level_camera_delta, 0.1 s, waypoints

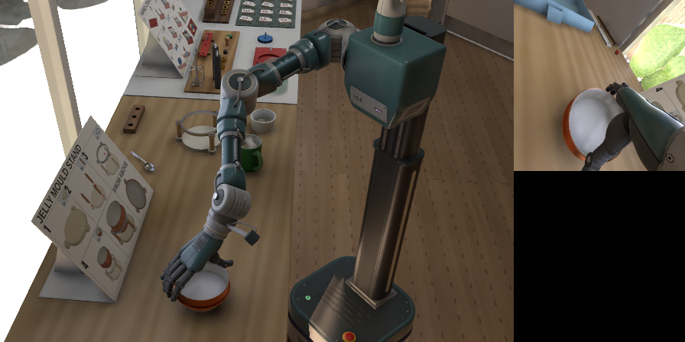R -115 1108 939, 1 100 0, -78 1 -63, 96, tips 15 -37 105, 21 130 107, 4 130 108, -12 130 104, -31 125 84. Base. Camera 1168, 1 63 78, 100 -2 0

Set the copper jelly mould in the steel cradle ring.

R500500499501499501500t500509508i500491508m500492508r500492507l502494507 B500500500
